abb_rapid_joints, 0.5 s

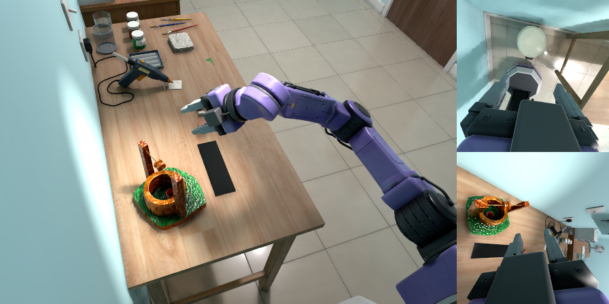R joints 121 92 92 102 24 107 114, 483 -616 308, 57 -52 -64, 29 -61 74, 46. L joints 141 -9 45 70 6 -91 73, 499 -54 192, 0 0 -100, 0 -100 0, 94. Torso joints 582. Camera 616 -86 881, -25 -57 -79, -94 33 5
T_ROB_R: MoveAbsJ [121.4,92.0,91.9,102.0,23.9,107.2,113.7], vmax, fine, tool0;
T_ROB_R: g_MoveTo 45.7;
T_ROB_L: MoveAbsJ [141.2,-9.1,44.6,70.2,5.6,-90.7,73.5], vmax, fine, tool0;
T_ROB_L: g_MoveTo 94.0;
Set_torso [581.9];

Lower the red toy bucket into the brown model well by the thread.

T_ROB_R: MoveAbsJ [123.3,88.9,93.6,98.7,22.3,111.3,109.6], vmax, fine, tool0;
T_ROB_R: g_MoveTo 69.7;
T_ROB_L: MoveAbsJ [141.2,-9.1,44.6,70.2,5.6,-90.7,73.4], vmax, fine, tool0;
